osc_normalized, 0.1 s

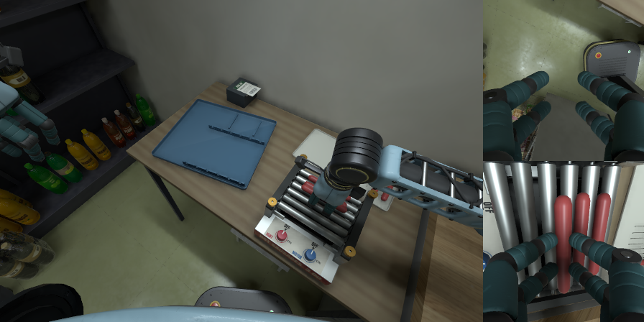R 377 -178 869, 18 -12 -98, 84 -50 21, 10, tips 19 -13 131, 19 13 130, -19 13 131, -19 -13 131. L 330 384 1069, 0 -1 -100, -13 -99 1, 28, tips 19 22 131, 19 -22 131, -19 -22 131, -19 22 131. Base. Camera 126 7 1344, 58 5 -81, 8 -100 0

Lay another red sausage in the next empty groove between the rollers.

[0.000, 0.000, 0.000, 0.000, 0.000, 0.000, 1.00, 0.000, 0.000, 0.000, 0.000, 0.000, 0.000, 0.000, 0.000, 0.000, 0.000, 0.000, 0.000, 0.000, 0.000, 0.000, 0.000, 0.000, 0.000, 0.49, 0.000, 0.000, 0.000, 0.000, 0.000, 0.000, 0.000, 0.000, 0.000, 0.000, 0.000, 0.000, 0.000, 0.000, 0.000]
